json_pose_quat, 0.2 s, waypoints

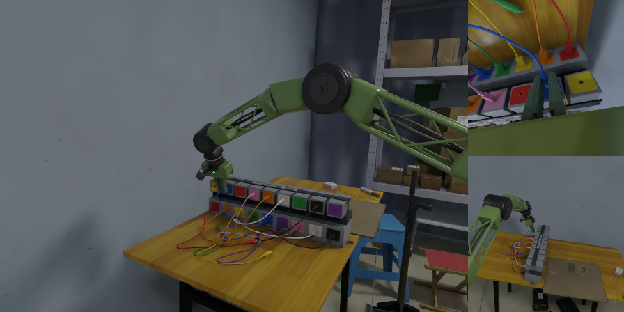R 1111 -204 117, 0 -39 -92, 100 0 0, 10. Base. Camera 457 751 472, 53 -83 -18, -84 -54 1
{"arm": {"position": [1.111, -0.204, 0.117], "rotation": [0.140, 0.692, 0.694, -0.140], "gripper": 0.010}, "base": [0.000, 0.000, 0.000]}

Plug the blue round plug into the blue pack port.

{"arm": {"position": [1.111, -0.216, 0.117], "gripper": 0.000}}
